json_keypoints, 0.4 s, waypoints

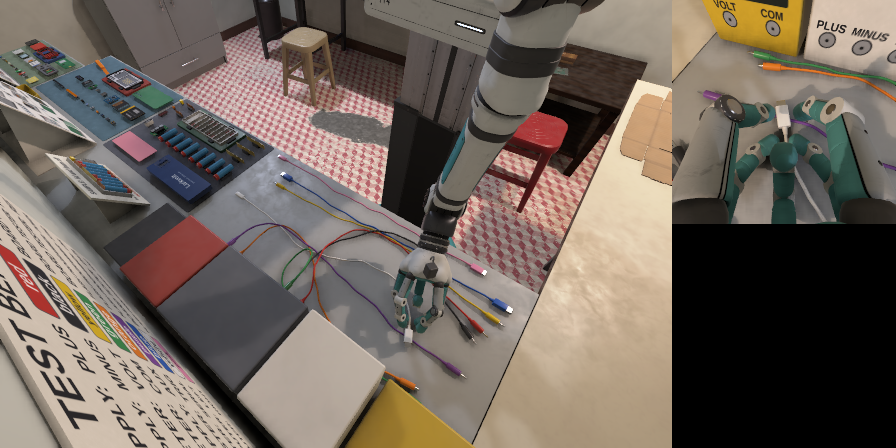R 460 326 26, 73 35 -59, -17 -74 -65, 29, tips 0 -29 146, 28 -9 147, 3 18 146, 12 -17 93, -18 3 145. Base. Camera 717 393 669, -40 -44 -80, -72 70 -3
{"arm": {"points": [372.3, 284.5, 97.1, 464.0, 344.6, 42.5, 455.4, 308.2, 10.2], "thumb": [0.0, -28.8, 146.4], "index": [27.8, -8.9, 147.0], "middle": [3.4, 17.7, 145.9], "ring": [12.4, -17.3, 93.0], "little": [-17.8, 2.9, 145.3]}, "base": [0.0, 0.0, 0.000]}

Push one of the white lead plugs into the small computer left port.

{"arm": {"points": [373.5, 275.8, 96.8, 461.1, 342.6, 43.5, 455.8, 307.0, 11.8], "thumb": [0.0, -28.8, 146.3], "index": [28.1, -9.0, 147.4], "middle": [8.6, 13.4, 146.3], "ring": [12.3, -17.3, 93.2], "little": [-15.2, -4.2, 146.5]}, "base": [0.1, 0.0, 0.000]}
